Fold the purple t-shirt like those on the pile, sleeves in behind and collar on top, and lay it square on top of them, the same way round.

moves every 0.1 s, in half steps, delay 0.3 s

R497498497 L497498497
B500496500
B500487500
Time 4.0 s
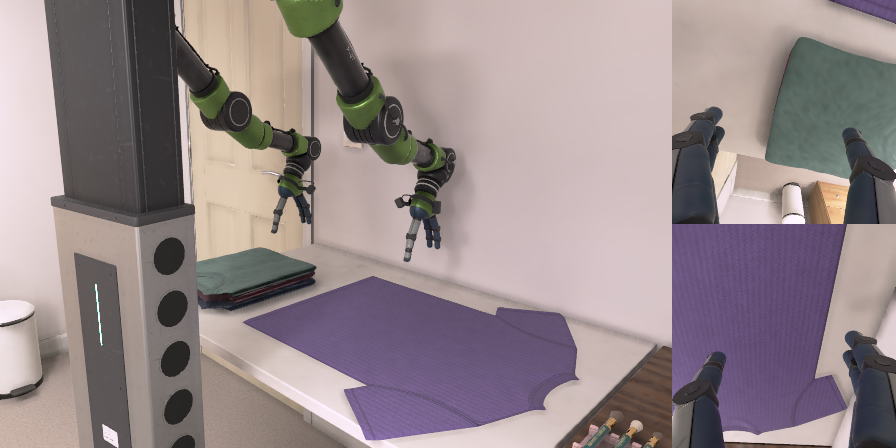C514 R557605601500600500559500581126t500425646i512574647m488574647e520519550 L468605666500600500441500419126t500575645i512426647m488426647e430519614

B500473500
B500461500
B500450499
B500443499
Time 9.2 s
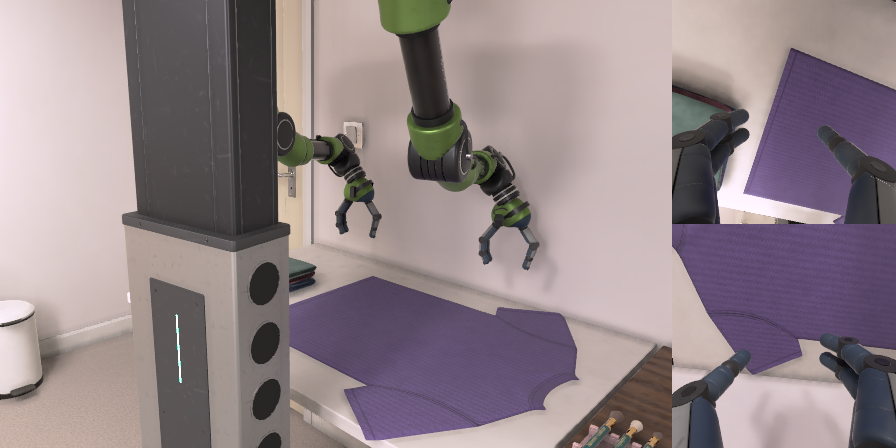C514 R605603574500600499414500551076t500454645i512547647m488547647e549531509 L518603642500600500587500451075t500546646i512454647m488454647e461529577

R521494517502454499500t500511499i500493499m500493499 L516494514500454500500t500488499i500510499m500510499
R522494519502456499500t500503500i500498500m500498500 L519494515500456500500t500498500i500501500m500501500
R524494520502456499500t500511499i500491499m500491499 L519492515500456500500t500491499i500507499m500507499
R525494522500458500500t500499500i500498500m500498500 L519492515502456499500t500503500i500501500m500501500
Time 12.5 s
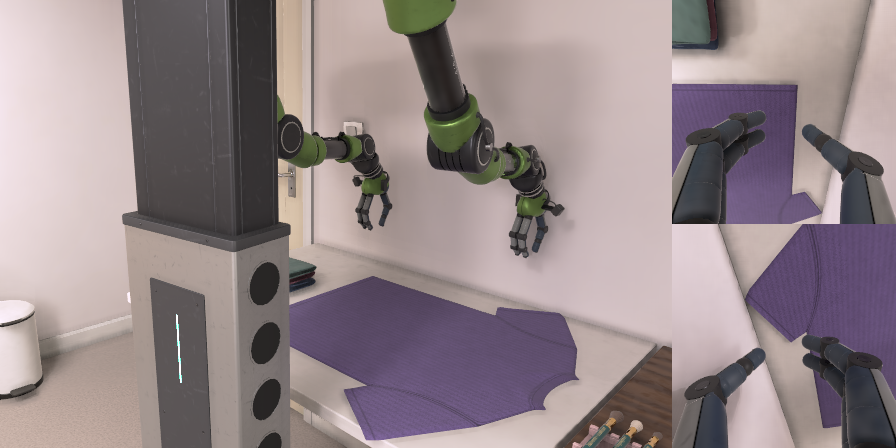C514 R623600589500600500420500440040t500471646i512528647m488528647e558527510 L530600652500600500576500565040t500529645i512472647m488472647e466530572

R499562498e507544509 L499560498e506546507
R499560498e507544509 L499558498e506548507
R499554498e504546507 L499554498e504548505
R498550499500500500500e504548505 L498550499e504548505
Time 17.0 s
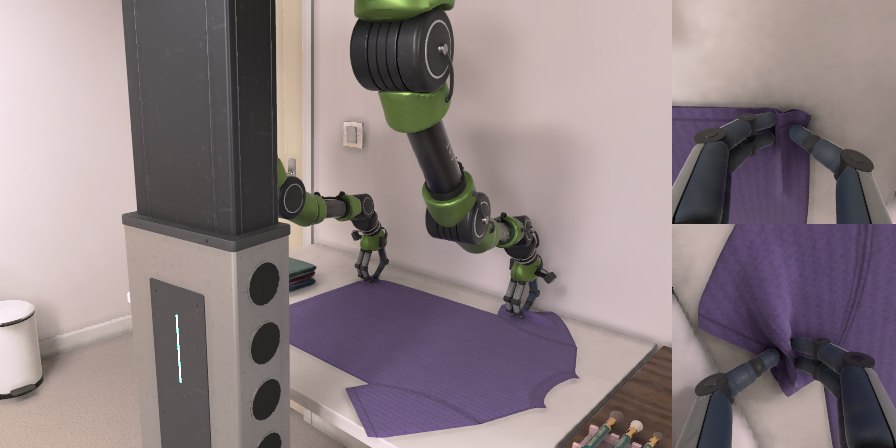C514 R622643589499600499420499440007t500491639i512514642m488514642e559561512 L530642652499600499576501565007t500510640i512486643m488486643e467565573

R492506494t500499503 L492504494i500503500
Rt500498503i500500501m500500501 L492506494t500498501i500503500
R492508494 L494506493m500503500
R491506492t500498502 L494506493t500497500i500503500
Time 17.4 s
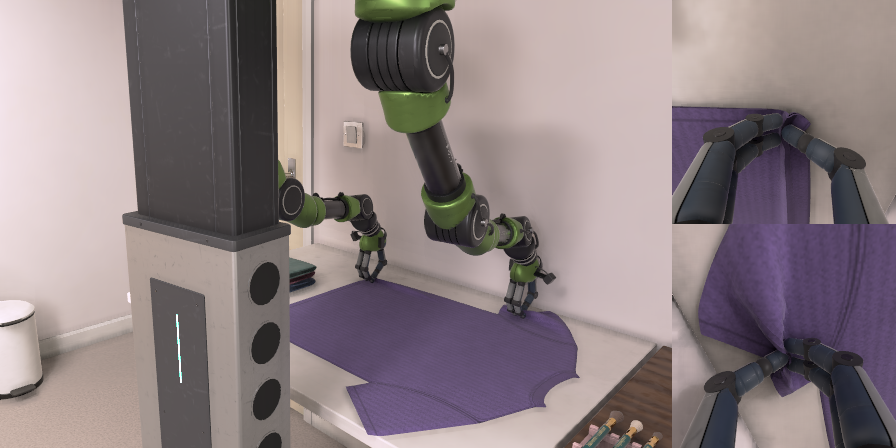C514 R622643589499600500420499440000t500495639i512508643m488508643e559562511 L529643651499600499576501565000t500507640i512490643m488491643e466566573

Rt500502500i500498500m500498500 L494506493t500490495i500509497m500509497
R491508492t500503499i500497500m500497500 L491506492t500488495
R491508492t500511495i500492497m500492497 L491506492t500482491i500514494m500514494
R491506492t500515492i500488495m500488495 L491506492t500482490i500515493m500514493
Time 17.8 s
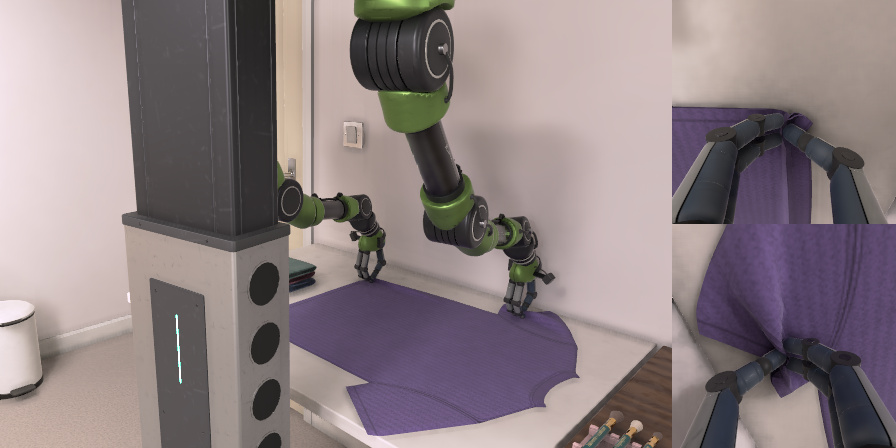C514 R621643588499600500420499440000t500494642i512508643m488507643e558563511 L529642651500600500576501565000t500508642i512491644m488492644e466566572

R491506492t500518490i500486494m500486494 L493506491t500481490m500515493
R491506492t500518490 L493506491
R491506492 L494506493
Ri500486493m500486493 Li500516493
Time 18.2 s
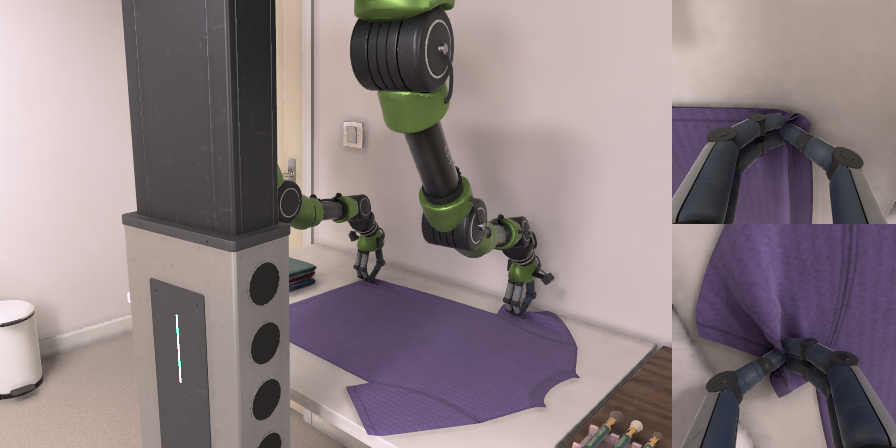C514 R621643588499600500420499440000t500494641i512506643m488506644e557564510 L528642650500600500576501564000t500507642i512492644m488493644e465567571

R495506495
hold
hold
hold
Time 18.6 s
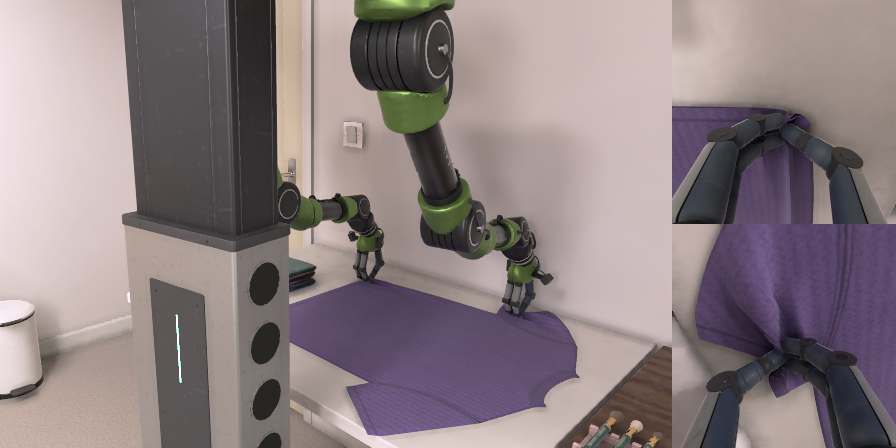C514 R620643587499600500420499440000t500494641i512505643m488506644e557564509 L527642650500600500576501565000t500507642i512492644m488493644e464567570

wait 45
R495494495 L496502495
R495482495499500498500 L496498495500500500500
R494470493501502498500 L495492495501500498500
R492458494503502495500 L495486495503500497500
R488454487505502495500 L494482493505500495500
R485452485507502494500 L494480493507500494500m500515493
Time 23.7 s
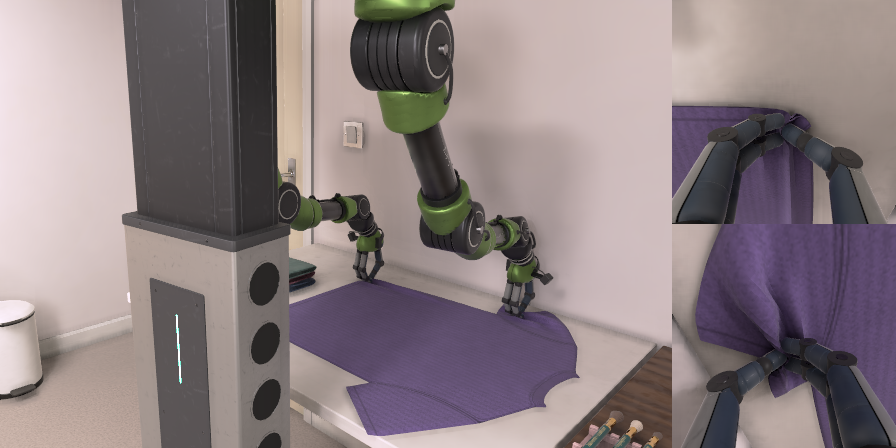C514 R619642587499600499420499440000t500494641i512505643m488506644e556565508 L527642650499600499576501565000t500507642i512492644m488493644e464568570

R482452480507502494500 L493480491507500494500
R479452477507504494500 L491480492507500494500
R474450474509504493500 L491480490508500491500
R470452469509504493500 L488480489508500491500i500516493
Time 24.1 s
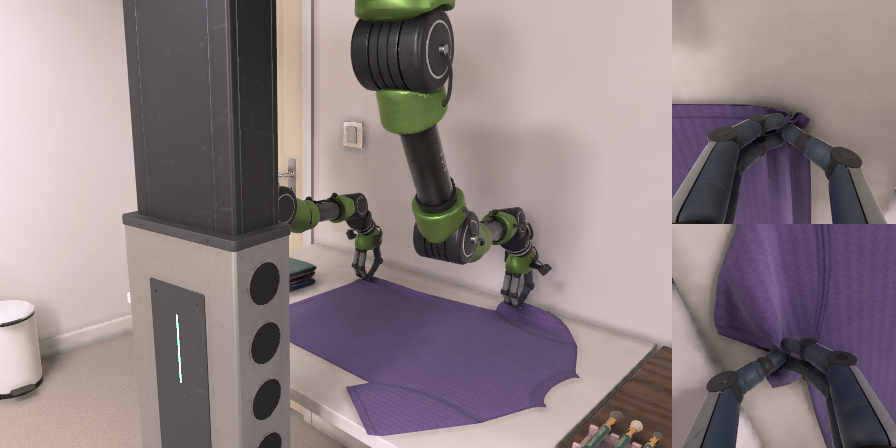C514 R618635585502600502420503440000t500494641i512505643m488506644e552569504 L526640649502600502576497565000t500506641i512492644m488493644e462570567

R464454462510504491500 L487480485510500491500
R459456458510504491500 L485480483510500491500
R455458452510506491500 L483482484511500488500t500481489i500516492
R453460451512506490500 L482484482511500488500
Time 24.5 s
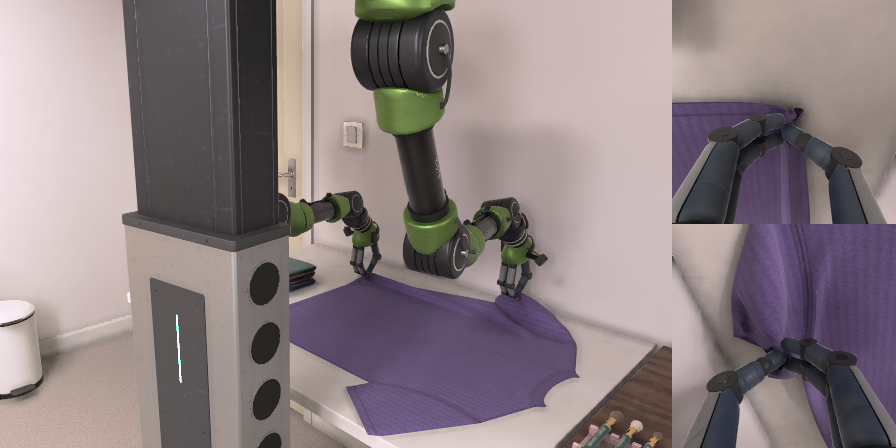C514 R614627582506600506419509443000t500494641i512505643m488506644e546574497 L525637648506600506576491564000t500506642i512492644m488494644e458573563

R448466448512506490500 L480486481511500488500
R445472445511506488500 L480486481511500488500
R442478442512506490500 L479488479511500488500
R441484440514506490500 L479490479513500488500
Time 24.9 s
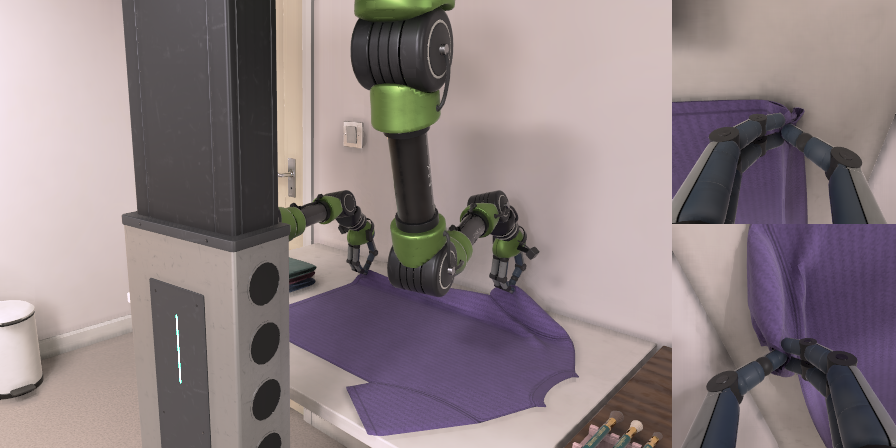C514 R607619574512598513418517446000t500494641i512505643m488506644e538578486 L523634645512598512575483563000t500506642i512493644m488494644e453576557

R443492437514506490500 L479494477513500488500
R441498438513504488500 L479496477513500488500
R441504438513504488500 L479498477513500488500
R441510440514504490500 L479500479511500488500
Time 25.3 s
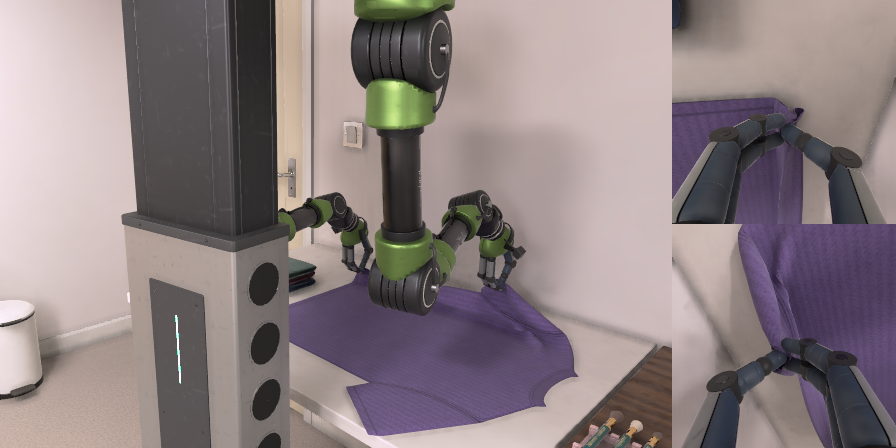C514 R598615565519596519417526450000t500495641i512505643m488506644e529582473 L520632642519596519574474562000t500506642i512493644m488494644e448579549

R446516443512506490500 L480504481511500488500
R447522446512506492500 L482506480511500488500
R452528449512506490500 L482508482511500488500
R455532452512504492500 L485510483511500488500
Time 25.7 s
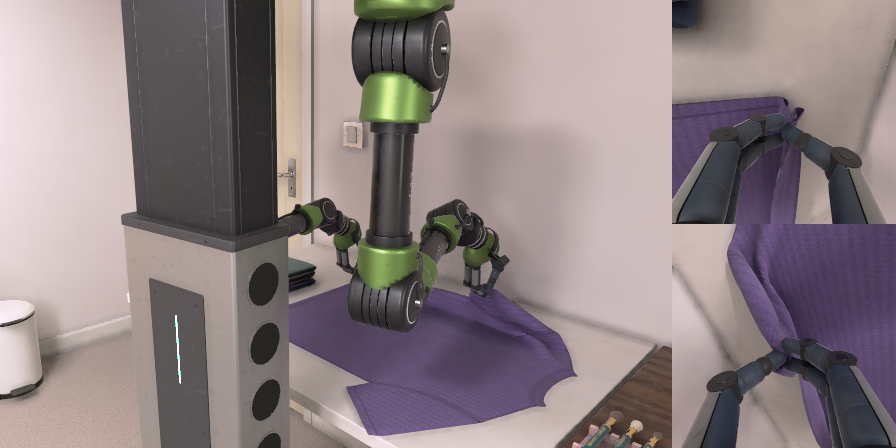C514 R589615557526593525418535454000t500495641i512505643m488506644e520582457 L517631639525594525572465560000t500506642i512493644m488494644e443581542

R459536458512504492500 L485512483512500490500
R464540462512504492500 L487512485510500491500
R468542468510504493500 L488514487510500491500
R473544472509502493500 L489516491508500491500
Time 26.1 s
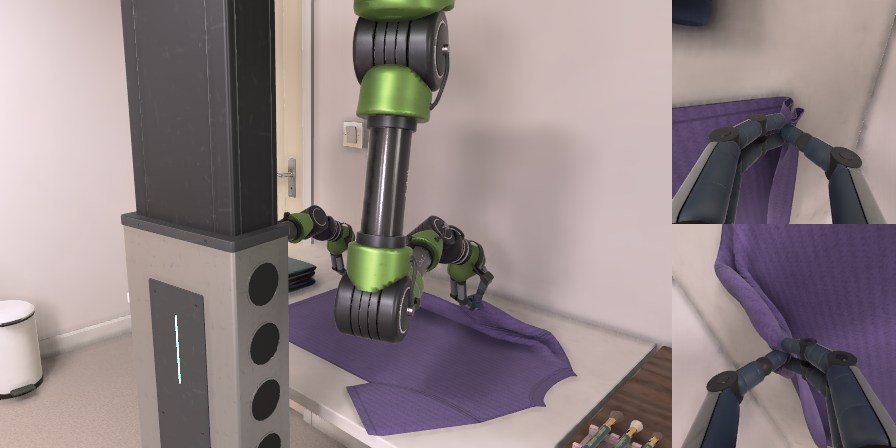C514 R580620547532589532419543461000t500495641i512505643m488506644e515579442 L514633636532589531569455557000t500506642i512493644m488494644e438582536

R477544477509502493500 L491516492508500491500
R482544480509502495500 L492516494507500494500
R485542483507502496500t500518490 L494516493505500495500
R488542487505502496500 L495514495505500496500
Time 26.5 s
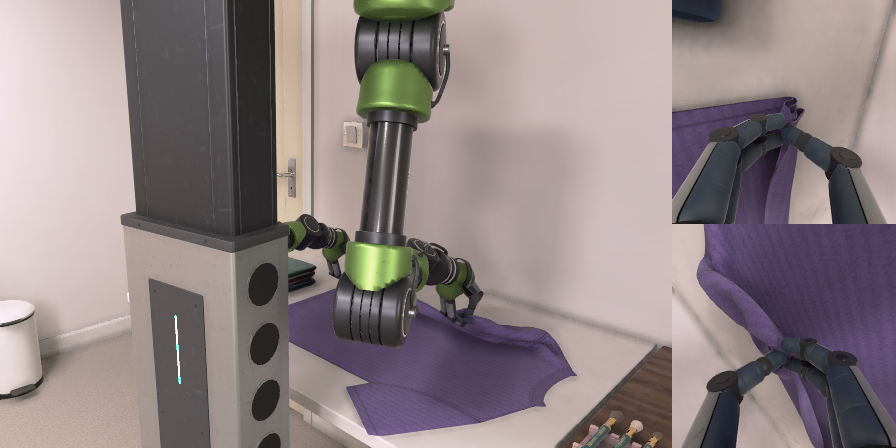C514 R574627541537586536420549465000t500495641i512505643m488506644e514576433 L512635634537586536567449554000t500506642i512493644m488494644e436582532

R491538492m500485493 L496514495503500497500
R495534495 L497512497
R497524497 L498508499
R499512498
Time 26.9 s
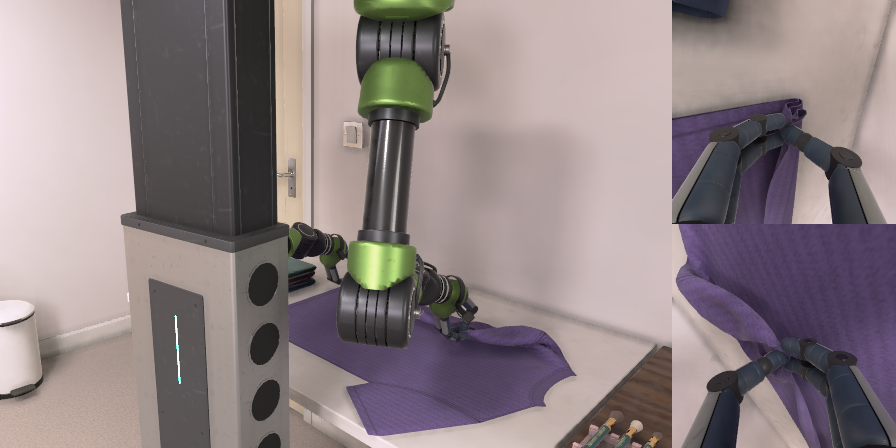C514 R572633539539583539421552468000t500495641i512505643m488506644e515575430 L511637634539583539565445553000t500506642i512493644m488494644e435582530

hold
hold
hold
hold
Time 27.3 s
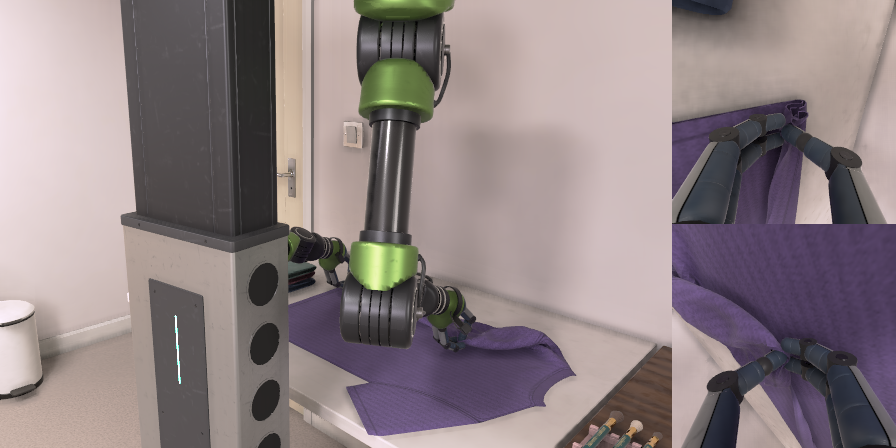C514 R571639538540583540421553469000t500495641i512505644m488506644e516575431 L511639633540583540564444552000t500506642i512493644m488494644e435582530

R499500498502500499500
R500500500 L502498499
hold
hold
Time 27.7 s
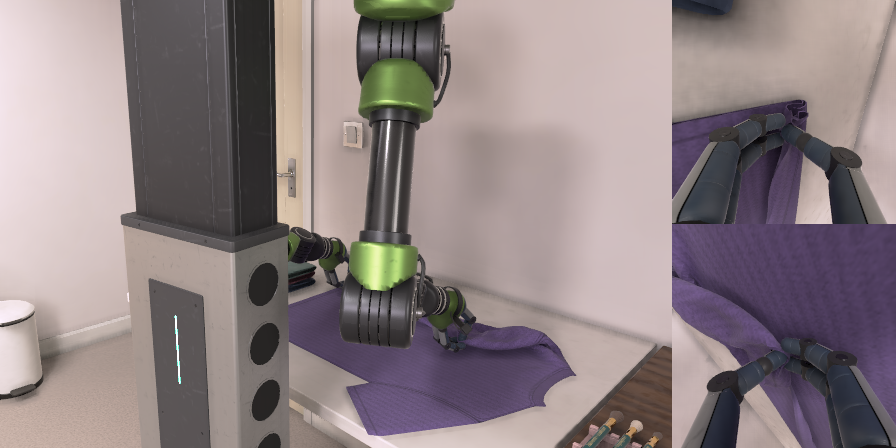C514 R571639538540583540421553469000t500495641i512505644m488506644e516575431 L511639633540583540564444552000t500506642i512493644m488494644e435582530

hold
R499498498 L498498499t500482490
R497496497t500512494i500492496m500491496 L497496497t500488494i500510496m500509496
R497494497t500498501i500503501m500502501 Lt500501500i500499500m500498500
R496494495t500489504i500510503m500509503 L496494495t500510503i500491502m500490502
R496494495t500482504i500516503m500516503 Lt500517504i500485502m500485503
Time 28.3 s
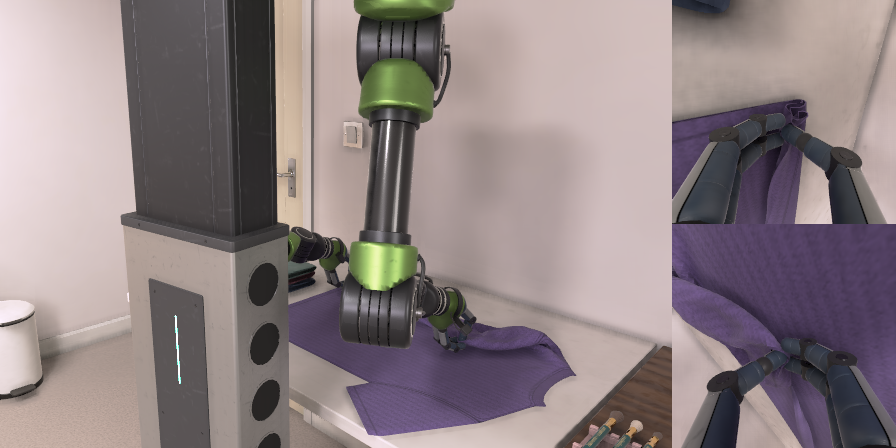C514 R572639539540582540421554469000t500495641i512505644m488506644e516575431 L511639633540583540564444552000t500506642i512493644m488494644e435582530

R495494495t500488503i500510502m500510502 L495494495t500513504i500489502m500489503
Rt500489501i500511501m500511501 L495494497t500511501i500490501m500489501
R497496497i500506500m500506500 Lt500505500m500494500
Rt500496500i500504500 L498496499
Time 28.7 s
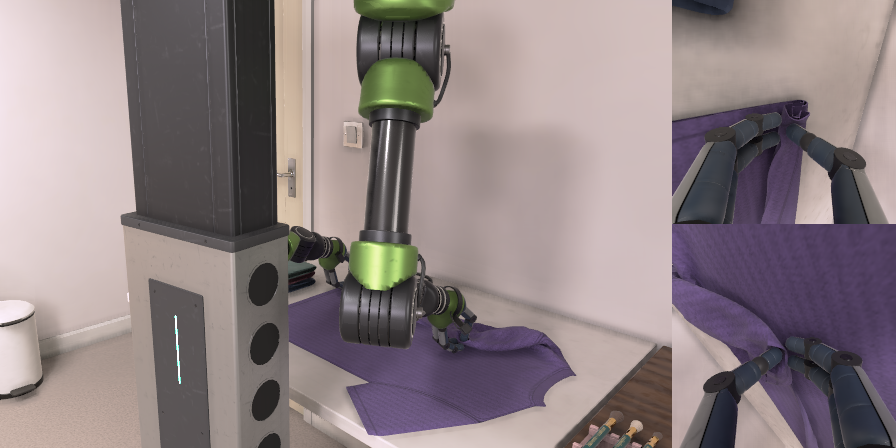C514 R571638538540582540421554469011t500486645i512513646m488513646e516575430 L511639633540583540564444552011t500514644i512486646m488486645e435582529

Li500499500m500499500
hold
hold
hold
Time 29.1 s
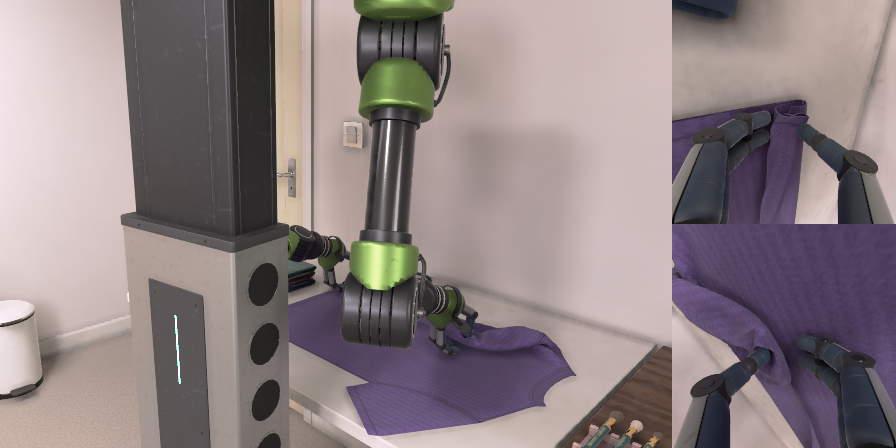C514 R571638538540582540421554469031t500476646i512523647m488523647e516575430 L510638633540583540564444552030t500524645i512477647m488477647e434582529

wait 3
R488498489499502502500 L493498490
R479498479499504504500 L485498483
R471496471498506507500 L478496475499500502500
R470496467496506507500 L476494474499502504500
R470494469496506509500 L476492474497502505500
R472496468494504510500 L476492474496502507500
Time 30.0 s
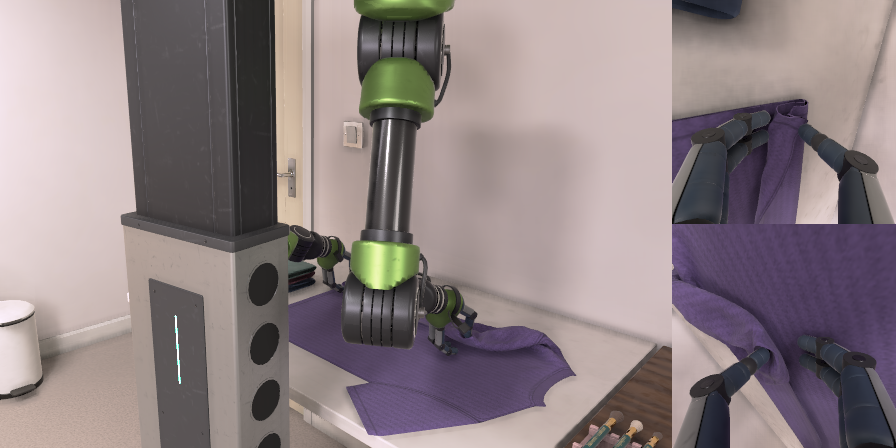C514 R569637536540583540420553470031t500475646i512523647m488524647e517574428 L509638632540583540564444552031t500524645i512476647m488476647e434582528

R473494470494504510500 L474492474496502507500
R473494470493504510500 L473490472494502508500
R475492470493504510500 L471490471494504508500
R475492472491502511500 L473486470492504509500
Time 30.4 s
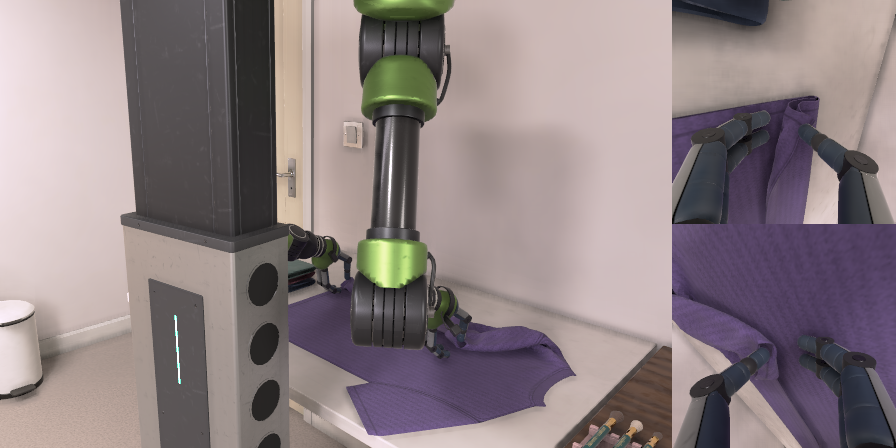C514 R564637531537585537417548472031t500475646i512523647m488524647e519572424 L505637627538584538566446552031t500524645i512476647m488476647e431582523

R476488474490500509500 L471482471493504510500
R476484474488500510500i500501500 L471478471491504511500t500501500i500499500m500499500
R476478474487500512500 L471474471489504513500
R478472475487500514500t500499500m500501500 L470470469487504514500t500501500
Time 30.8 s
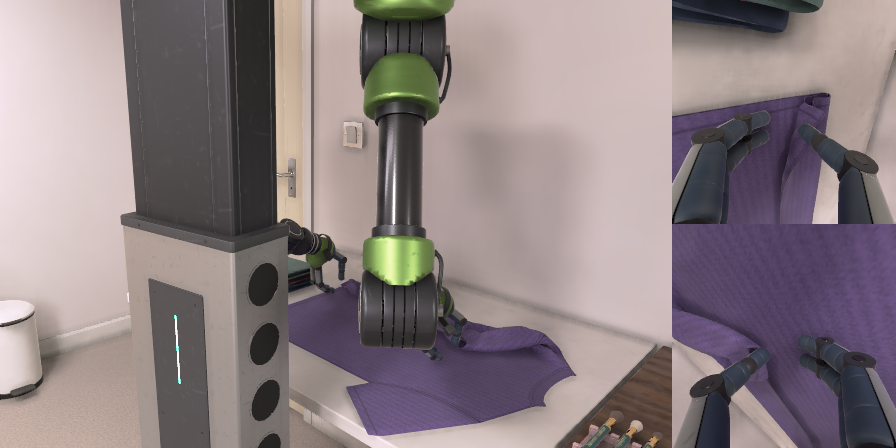C514 R560636526532589532414542471031t500475646i512523647m488524647e521571420 L501636623534587535570452553031t500525645i512476647m488476647e429581519

R478466475485500515500i500501500 L470466467486504516500
R480462474485500515500t500498500i500501500 L468462468484504517500t500501500i500499500m500499500
R481456476483500515500t500499500i500501500m500501500 L467460466483504519500
R481452476483500515500t500498500i500502500m500502500 L465458466481506520500t500502500i500498500m500498500
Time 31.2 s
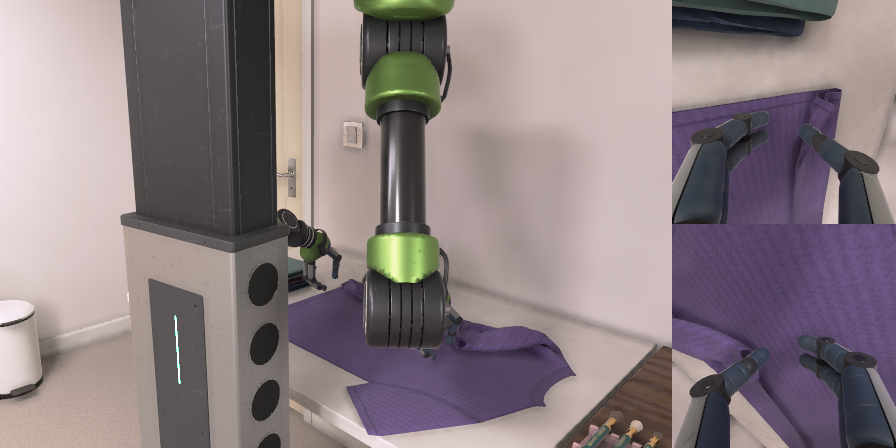C514 R556633522526593526411534469032t500475646i512524647m488524647e522569417 L496632618529591529574460553032t500525645i512476647m488476647e428581516

R481448478482500518500t500499500 L465456466481506522500t500501500m500499500
R484450480482500518500 L466456468481506520500i500499500
R490464486 L474468476485504515500
R493480491 L486482487
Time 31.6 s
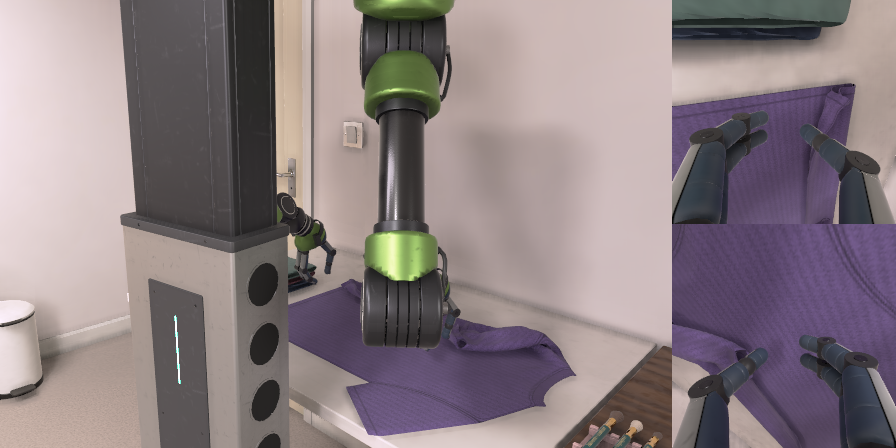C514 R552626517518597518409523466035t500473646i512525647m488525647e521568416 L490625612519596519579473554035t500526645i512475647m488475647e427580514

hold
R498498499498500501500
R500500500
hold
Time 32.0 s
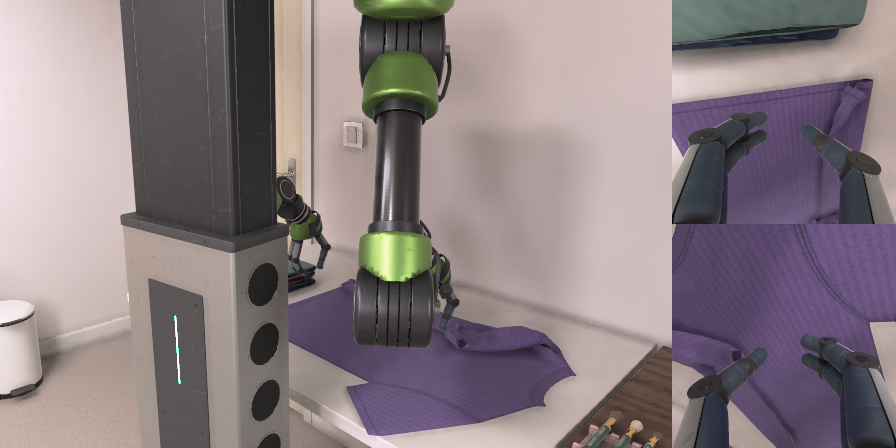C514 R550619515510599510407513465037t500473646i512526647m488526647e519569417 L485620607511599511583485554036t500527645i512474647m488474647e428581515

hold
R517498510499498502500 L513502511497500503500t500501500m500499500
R537496521 L529504521495500505500i500499500
R552494531497498503500 L540504530492500509500
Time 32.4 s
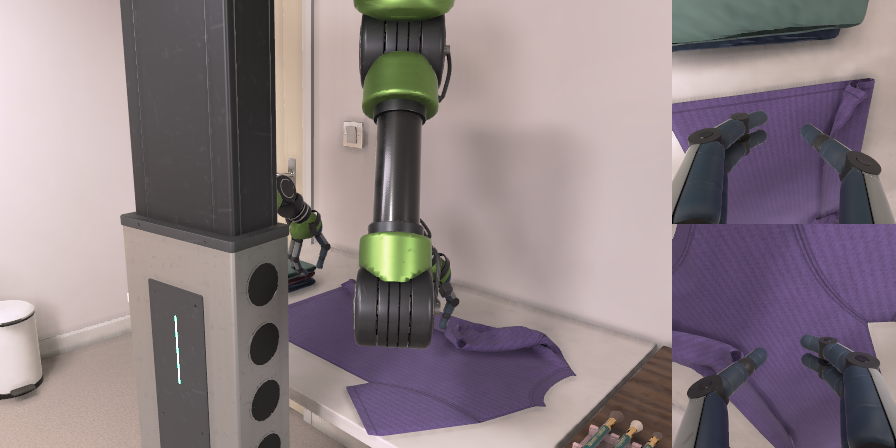C514 R550619514510599510407513465037t500473646i512526647m488526647e519569417 L485619607510599510583486554036t500527645i512474647m488474647e428581515

R558494536497498503500 L543506534492500509500t500501500m500499500
R560492535497498503500 L543506534492500509500
R559492533497498503500 L542506532492500509500t500501500i500499500m500499500
R559492531497498503500 L542504532492500509500
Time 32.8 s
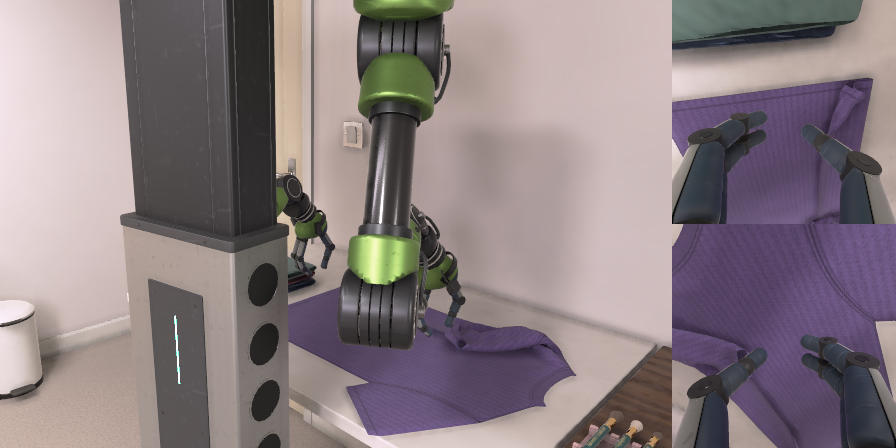C514 R555619517508599509407511464037t500473646i512526647m488526647e514571422 L489620610508599508583489554037t500528645i512473647m488473647e430582521

R559492531497496503500 L544504531492500509500t500501500m500499500
R559492531497496503500 L542504532492500509500
R557492532496496501500 L542506532491500507500t500501500i500499500m500499500
R557492532496498501500 L542504532491500507500
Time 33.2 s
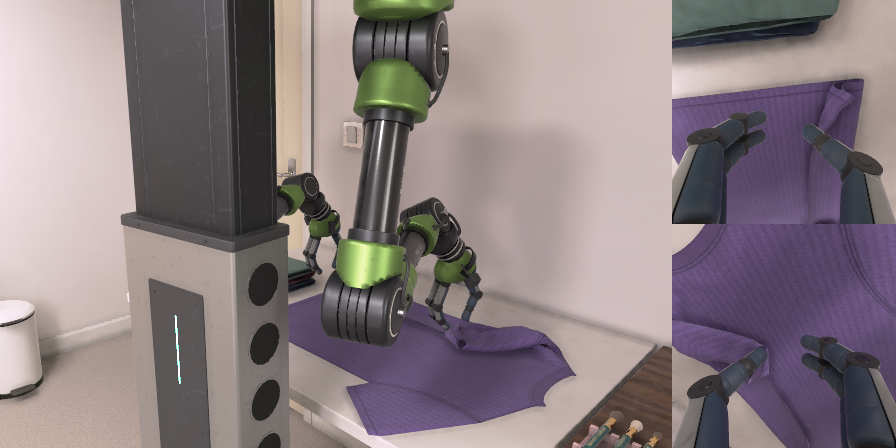C514 R565618523506600506408508462037t500473646i512526647m488526647e511576435 L496621615502600503584497555039t500529646i512473647m488473647e436582532

R557492532497498503500 L542504532492500509500t500501500i500499500m500499500
R557492532497498503500 L542504532492500509500
R557492532497498503500 L542504532492500509500t500501500i500499500m500499500
R557492532497498503500 L542504532491500507500
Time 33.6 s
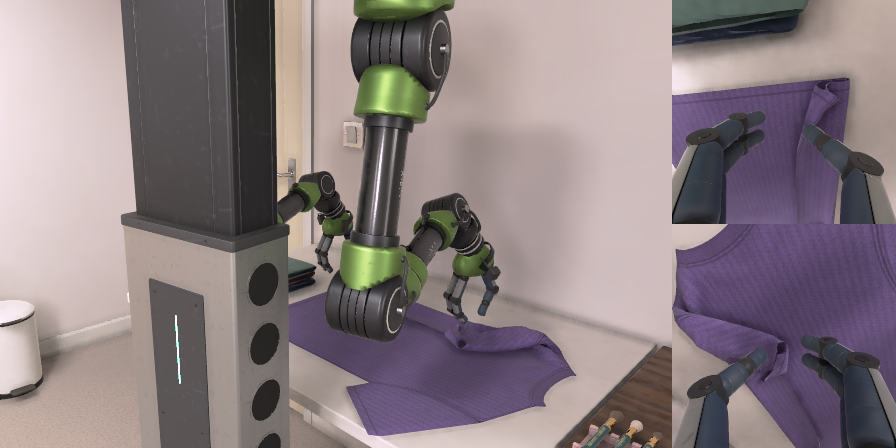C514 R575617528504600504408505460037t500473646i512526647m488526647e513580446 L503623621498600498584503555041t500530646i512472647m488472647e443581542

R557492532497498503500 L542504532492500509500t500501500i500499500m500499500
R557492534497498503500 L542504532492500509500
R554492530497496503500 L540504530492500509500
R539494520 L526502520
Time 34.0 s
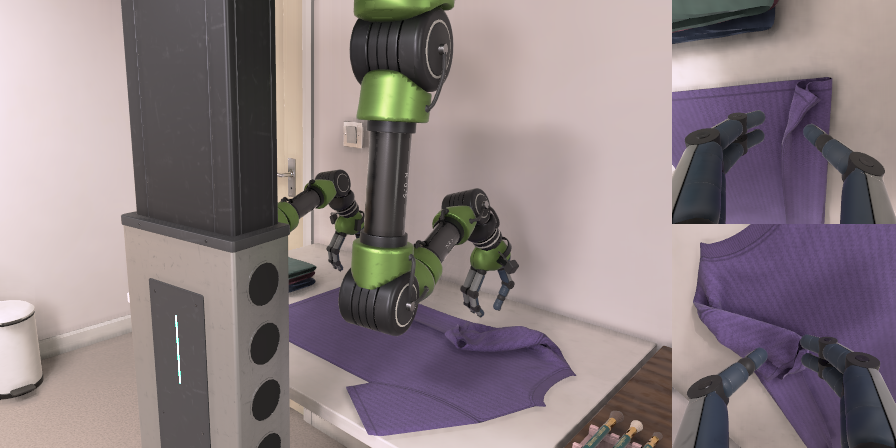C514 R585616534502600502409502459037t500473646i512526647m488526647e519582457 L511624626492599493583511554042t500530646i512471647m488471647e450578551

L513500509
hold
hold
R498498499 L499498498
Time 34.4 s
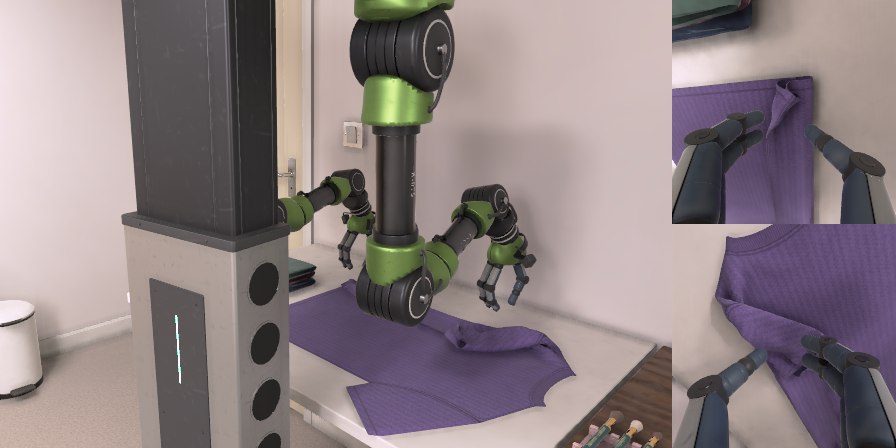C514 R594615539499600500410500457037t500473646i512526647m488526647e526582467 L517625631487598488583517554043t500531646i512471647m488470647e458574560

hold
hold
hold
R498500501 L500500500
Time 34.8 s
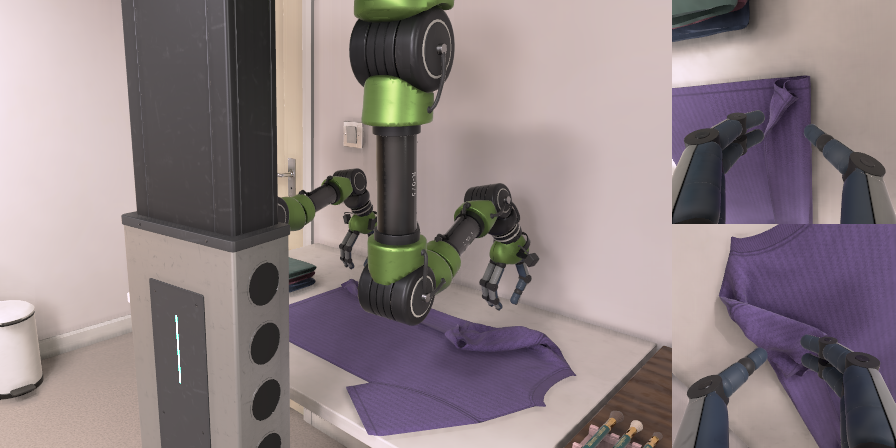C514 R595615539500600500410500457037t500473646i512526647m488526647e526582467 L518624632487598488583517554043t500531646i512471647m488470647e458574560

hold
hold
hold
R488508522500496500500i500499500m500499500 L496504501498500501500
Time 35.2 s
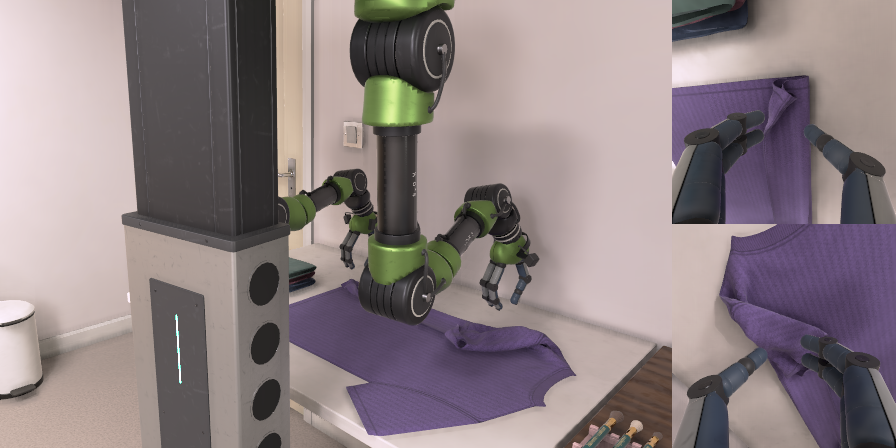C514 R595615540500600500410500457037t500473646i512526647m488526647e526582467 L518625632487598488583517554043t500531646i512471647m488470647e458574561

R477518544500490500500t500501500 L494508502497500503500
R469528561500486500500 L493512504495502504500
R468530563500486500500t500502500i500499500m500498500 L493514504495502504500
R469530561500486500500t500501500m500499500 L495514504495502504500
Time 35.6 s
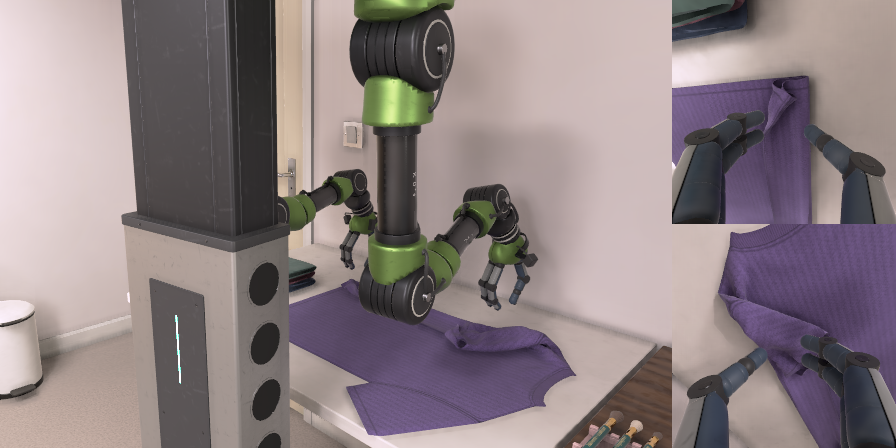C514 R594616541500600500410500456036t500473646i512526647m488526647e526582468 L518625632487598487583518554043t500531646i512471647m488470647e458574561

R472530556500488500500 L495514504495500504500
R474530549502488499500 L495514504495500504500
R479530541502490499500i500499500 L493512504497502503500
R482530530502490499500 L493514504497502503500
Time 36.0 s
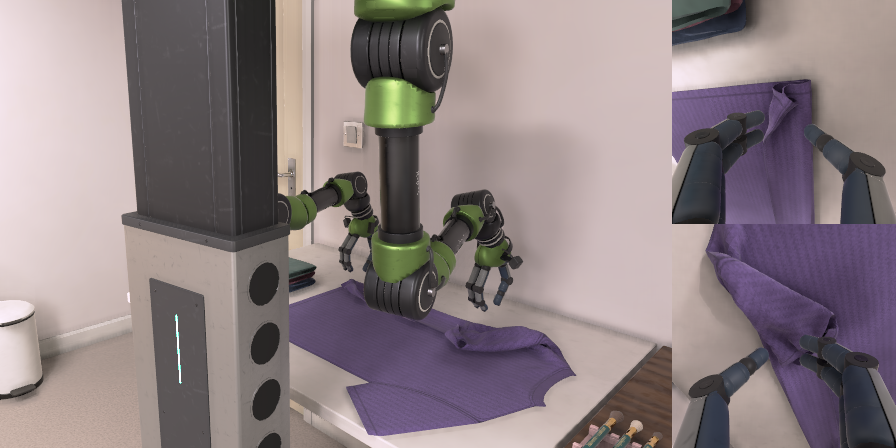C514 R589621552500600499414499449034t500474646i512525647m488525647e528582471 L517628633485598484583521552043t500531646i512471647m488470647e459573563

R486530523 L493512504497502505500
R490530515500494500500 L494514502495500505500
R493530510500496500500 L494514502495500505500
R494530508500496500500 L494514502495502504500
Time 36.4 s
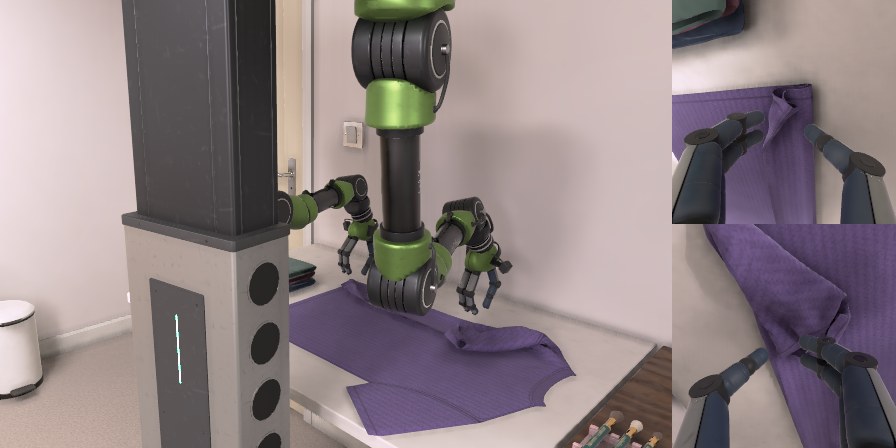C514 R586626559500600500417500444033t500474646i512524647m488525647e529581474 L516630634482597482583524551043t500531646i512471647m488470647e460572565

R495530505502496499500 L495512504495502504500
R495530504502496499500 L495512504495502504500
R496532501 L493514504495502504500
R496532501500498500500 L493514504495502504500
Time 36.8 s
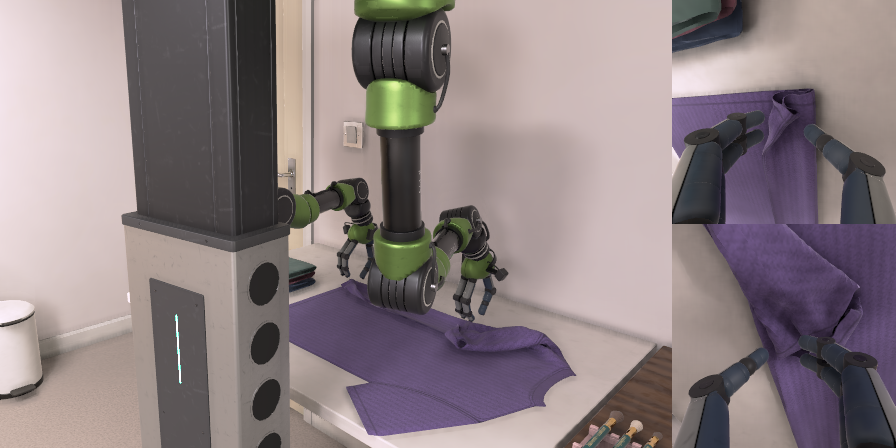C514 R584632561500600499419500442033t500474646i512524647m488525647e530581475 L515633634479596479582528550043t500531646i512471647m488470647e462570567

R498530501500498500500 L495514504
R498520501 L496508501497500503500
hold
hold
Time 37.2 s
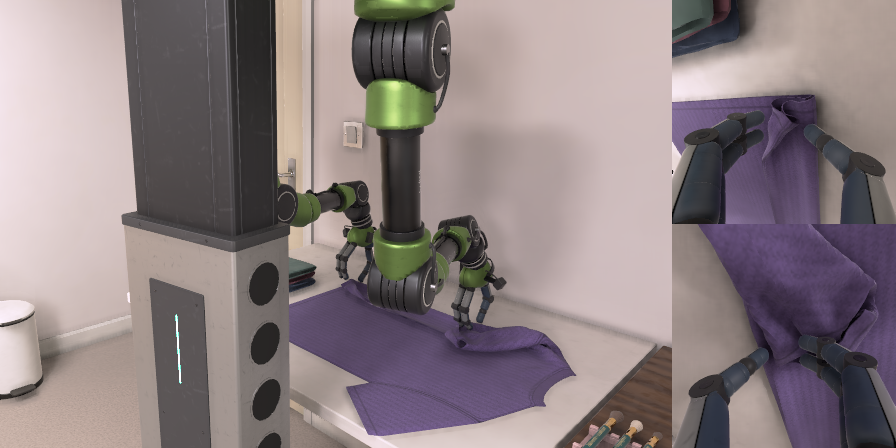C514 R584637562500600500420500440033t500474646i512524647m488525647e529581475 L514635635477594476582532548043t500531646i512471647m488470647e463569569

hold
hold
hold
hold
R499498498
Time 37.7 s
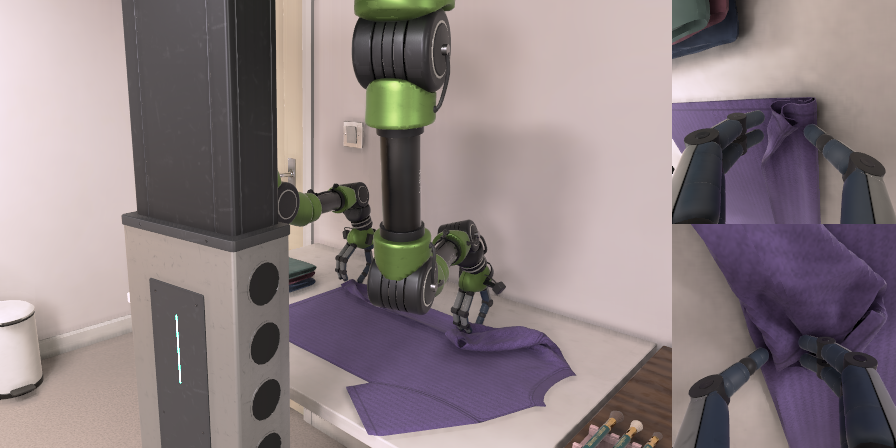C514 R584639562500600500420500440033t500474646i512524647m488525647e529581475 L514636635476594475581533547043t500531646i512471647m488470647e464568570

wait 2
R499500498t500503499i500498499m500497499 L493500491
R499502498t500507498i500495498m500494498 L488500487502502499500
R499504498t500514496i500490497m500489497 L482502482
Rt500519492i500485495m500485495 L482502480
R499502498t500522490i500481494m500482494 L481502478499502498500
Rt500518492i500484495m500485495 L479502479
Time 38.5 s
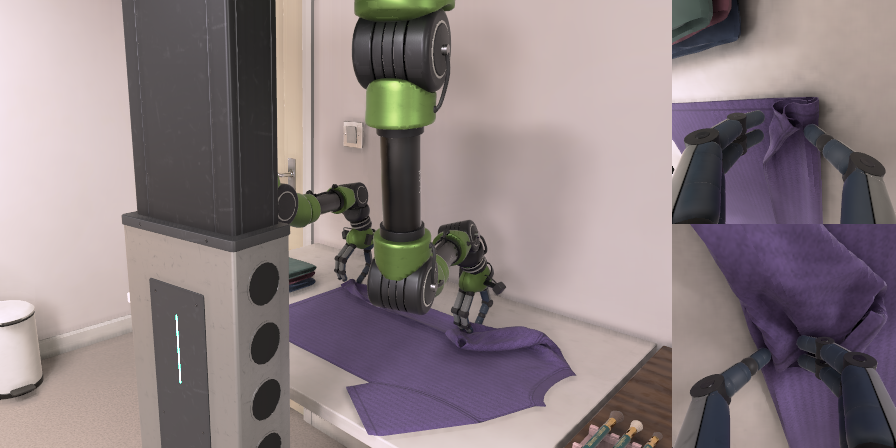C514 R584639562500600500420500440026t500479644i512521645m488521646e529581475 L513636634476594476582533547043t500531646i512471647m488470647e463569570

R498502499t500511496i500489497m500489497 L477502477
Ri500490497m500489497 L475500478
Rt500512495i500488496m500488496 L473498477
Rt500513494i500487495m500487495 L472496475
